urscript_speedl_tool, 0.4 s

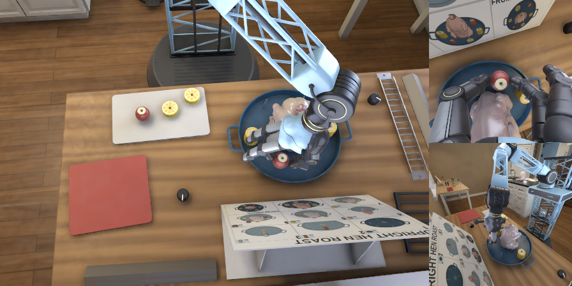R 206 857 330, -20 97 -12, -95 -16 27, 37, tips 0 -33 176, 30 95 176, 0 28 177, -30 95 177. Camera 949, 3 92 40, 100 -3 0

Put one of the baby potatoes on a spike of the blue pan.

speedl(in_tool([-0.002, -0.001, 0.013, 0.00, 0.00, 0.00]), a=5)
rq_move(218)
set_thumb([0.000, 0.000, 0.000])
set_index([0.000, 0.000, 0.000])
set_middle([0.000, 0.000, 0.000])
set_ring([0.000, 0.000, 0.000])
